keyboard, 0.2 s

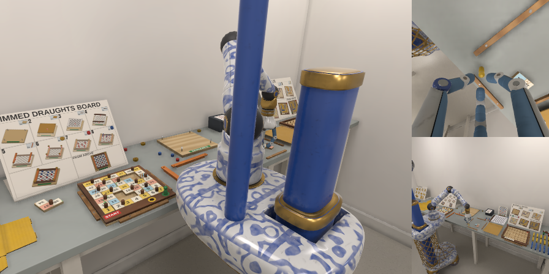R 294 476 1152, 0 100 -1, 45 1 89, 25, tips 0 -20 147, 18 11 147, -18 11 147. Base. Camera 542, 1 36 93, 100 -3 0

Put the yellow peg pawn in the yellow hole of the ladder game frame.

> d1 f2 w1
